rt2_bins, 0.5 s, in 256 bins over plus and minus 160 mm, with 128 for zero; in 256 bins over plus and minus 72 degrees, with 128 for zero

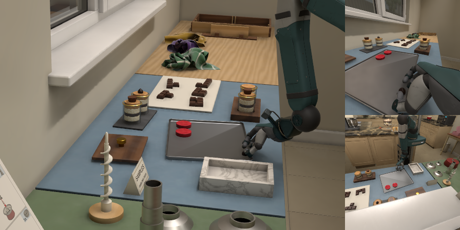R 337 -309 793, 63 -3 -78, -5 -100 0, 16, tips 17 25 106, 17 69 108, 6 43 74. Camera 643 1232 1439, -6 -94 -33, -100 5 4

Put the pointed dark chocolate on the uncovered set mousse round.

0 129 128 120 128 128 129 239 129 132 129 129 120 128 128 128 128
